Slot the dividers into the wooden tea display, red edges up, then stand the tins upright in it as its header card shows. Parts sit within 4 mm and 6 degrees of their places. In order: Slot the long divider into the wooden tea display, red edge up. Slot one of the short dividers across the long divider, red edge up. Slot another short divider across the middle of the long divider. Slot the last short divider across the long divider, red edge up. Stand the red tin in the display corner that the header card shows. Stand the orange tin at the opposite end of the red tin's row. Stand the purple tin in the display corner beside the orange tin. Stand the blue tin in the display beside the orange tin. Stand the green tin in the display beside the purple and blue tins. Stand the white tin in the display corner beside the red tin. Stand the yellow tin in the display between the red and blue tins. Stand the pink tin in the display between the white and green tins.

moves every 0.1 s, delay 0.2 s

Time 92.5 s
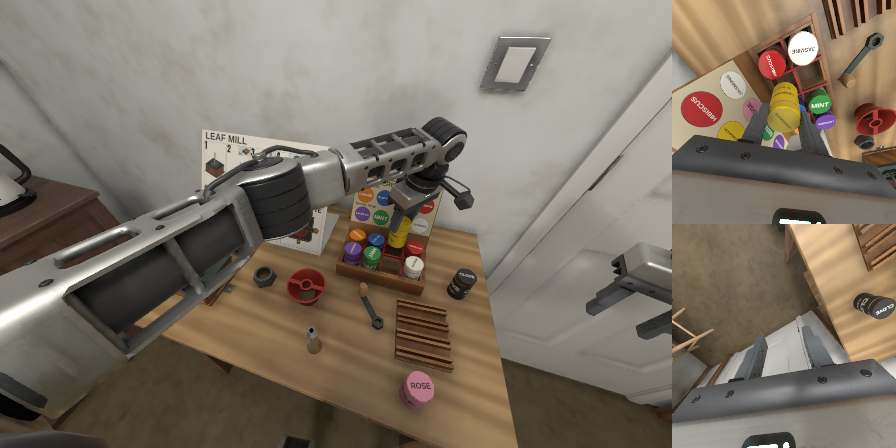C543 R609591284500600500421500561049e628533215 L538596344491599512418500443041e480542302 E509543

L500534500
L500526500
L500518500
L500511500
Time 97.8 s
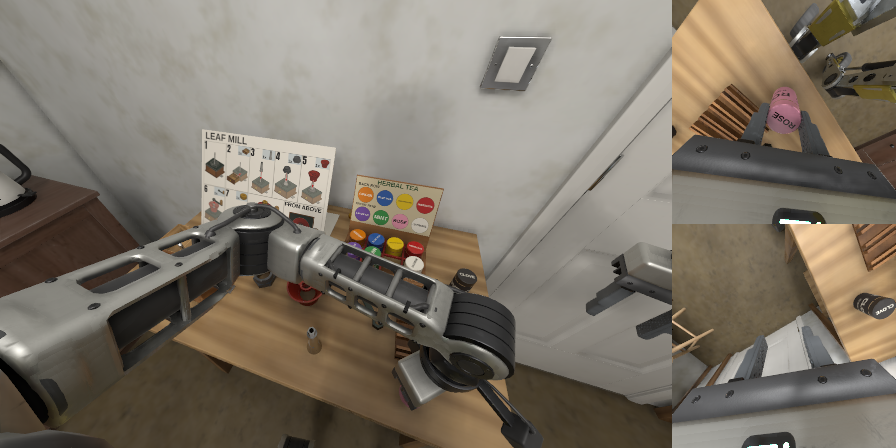C543 R609591284500600500421500561049e628533215 L533613269500600500407500463041e469560302 E509543

L500474537500498500500e489480510
L500475543500498500500
L500476545500498500500
L500477546500498500500
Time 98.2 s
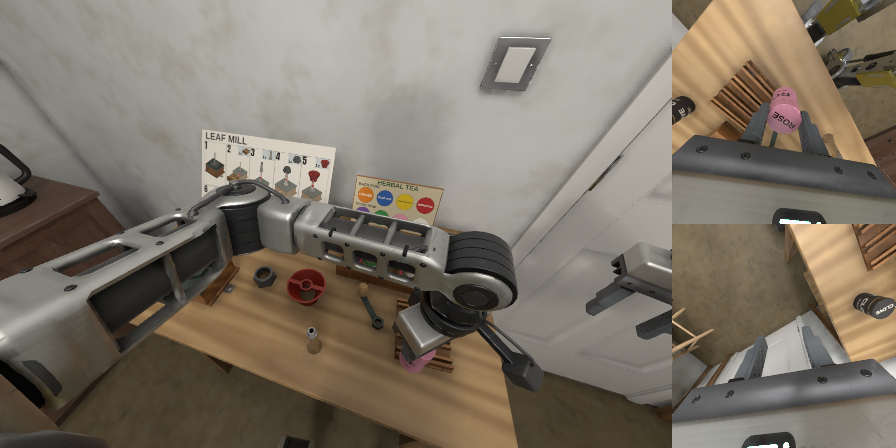C543 R609591284500600500421500561049e628533215 L533602282500600500408500461041e466554305 E509543

L500477546500498500500
L500479546501498500500
L500481547501498500500
L500487549500498500500
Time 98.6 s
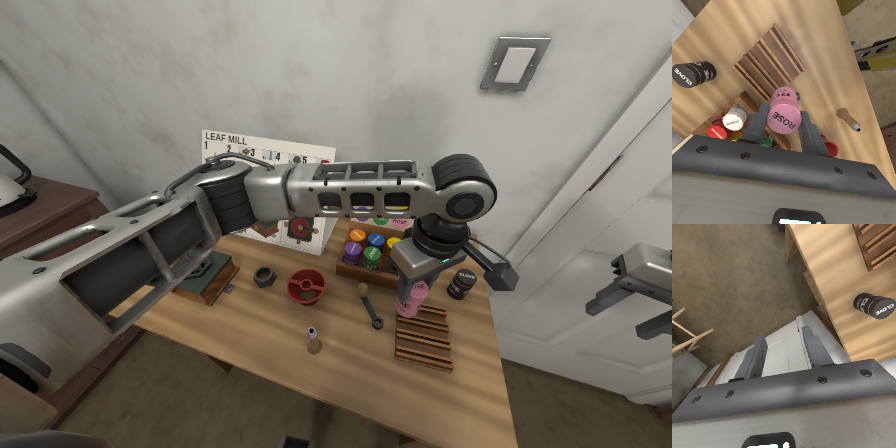C543 R609591284500600500421500561049e628533215 L533592302500600499409500458041e462547308 E509543

L501495550500498500500
L501503545501498500500e508492499
L500510538
L500515526
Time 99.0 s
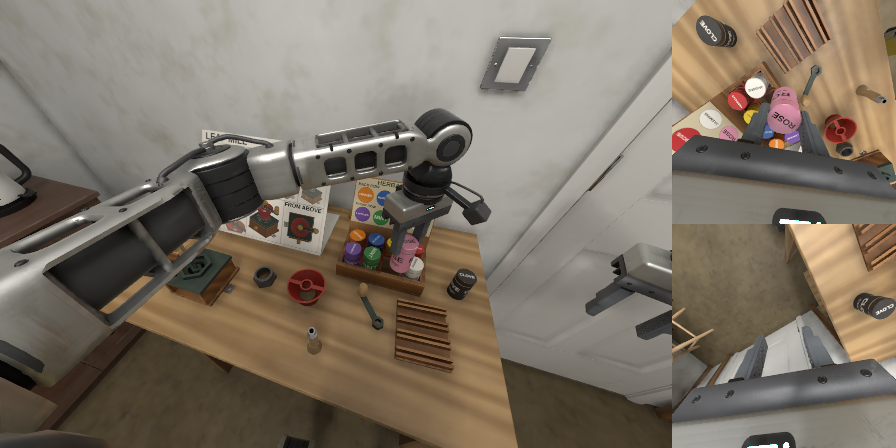C543 R609591284500600500421500561049e628533215 L534587323500600499411499455041e463542309 E509543

L500516513
L500512504
hold
L500501500
